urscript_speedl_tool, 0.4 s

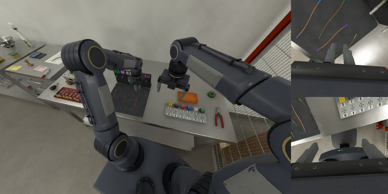R 125 386 311, 0 100 0, 91 0 -42, 110. L -60 559 496, 0 100 0, 89 0 46, 18. Camera 1546, 0 80 60, 100 0 0

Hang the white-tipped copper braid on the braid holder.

speedl(in_tool([0.000, 0.001, 0.000, 0.00, 0.00, 0.00]), a=5) # right
rq_move(0) # right
speedl(in_tool([-0.150, 0.063, 0.153, -0.01, 0.00, 0.62]), a=5) # left
rq_move(214) # left
